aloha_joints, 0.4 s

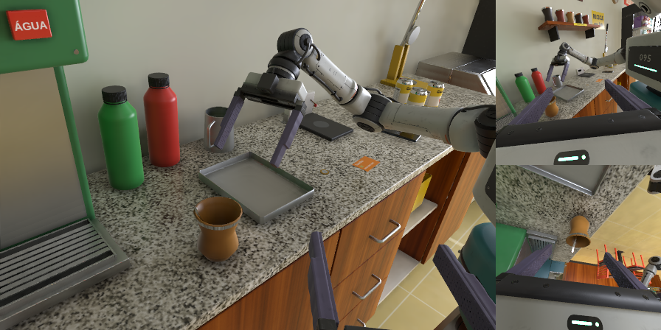R joints 61 55 -29 94 -82 89 155, 537 -246 203, 33 62 -71, -85 52 5, 128. L joints 28 30 6 118 -63 85 -35, 374 103 277, -1 -100 -7, -100 1 -2, 128. Torso joints 361. Camera 515 396 549, 2 -86 -51, -100 -6 5
[0.494, 0.515, 0.110, 2.065, -1.097, 1.483, -0.611, 1.00, 1.070, 0.960, -0.500, 1.644, -1.429, 1.547, 2.708, 1.00, 0.361]

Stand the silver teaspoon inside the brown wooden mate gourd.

done
